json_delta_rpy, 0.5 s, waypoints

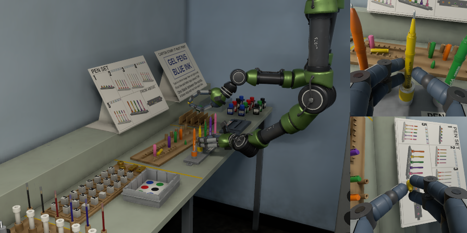R 599 5 1056, 88 43 -21, 23 0 97, 1, tips 0 -10 145, 12 10 147, -12 6 146. L 507 107 925, 99 0 -17, 0 -100 0, 7, tips 0 12 146, 12 -13 147, -12 -12 147. Base. Camera -114 1621 1545, 42 -86 -30, -90 -44 0

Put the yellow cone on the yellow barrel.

{"right": {"position": {"x": -31.1, "y": 40.4, "z": 10.0}, "rotation": {"roll": -48.9, "pitch": -0.8, "yaw": 54.9}, "grip": 0.00, "thumb": {"thumb_x": 0.0, "thumb_y": 1.2, "thumb_z": -0.4}, "index": {"index_x": 0.0, "index_y": -2.3, "index_z": -0.2}, "middle": {"middle_x": 0.0, "middle_y": 0.8, "middle_z": 0.9}}, "left": {"position": {"x": 0.7, "y": 0.1, "z": 0.5}, "rotation": {"roll": 0.1, "pitch": 0.4, "yaw": 0.0}, "grip": 0.00, "thumb": {"thumb_x": 0.0, "thumb_y": -2.7, "thumb_z": -1.0}, "index": {"index_x": 0.0, "index_y": 1.8, "index_z": -0.5}, "middle": {"middle_x": 0.0, "middle_y": 2.2, "middle_z": -1.2}}, "base": {"forward": 0.1, "left": 0.5, "turn_left": 0.0}}
